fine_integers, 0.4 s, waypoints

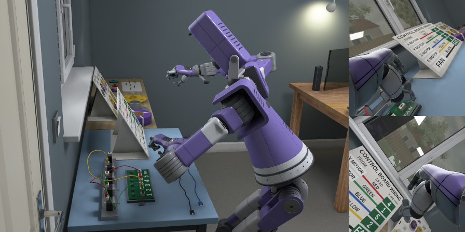R 468 -424 334, 71 -7 -70, 65 44 62, 14, tips 17 27 106, 17 67 108, 7 43 74, -10 40 66. L 438 -27 106, 52 -31 -80, -75 28 -60, 13, tips 17 -27 106, 17 -67 108, 7 -43 75, -10 -40 66. Base. Camera 0 1576 843, 20 -92 -32, -97 -22 3
46764,-42395,33435,12925,20107,4544,1384,1746,2660,10644,1715,6747,10776,665,4341,7431,-989,4047,6618,43787,-2665,10632,-15238,22802,-8283,1346,1729,-2684,10646,1720,-6720,10773,663,-4341,7456,-991,-4020,6625,0,0,0

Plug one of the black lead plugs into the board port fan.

46740,-42402,33442,12921,20108,4554,1401,1676,2619,10673,1713,6811,10745,665,4345,7444,-989,4055,6618,40724,-10363,7053,-21598,21762,-9209,1342,1763,-2672,10640,1707,-6763,10768,663,-4346,7471,-994,-4035,6566,-2,3,-1
